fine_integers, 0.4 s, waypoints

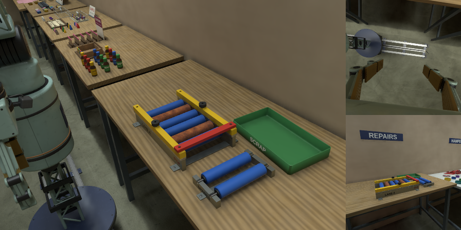R -34 -638 219, -1 0 -100, 0 -100 0, 145. Base. Camera 71 -1301 715, 37 76 -54, 86 -49 -10
-3409,-63820,21916,-31408,62,109,14476,0,0,0

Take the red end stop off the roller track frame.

6769,-63304,20660,-31416,79,-44,8726,5,14,-1
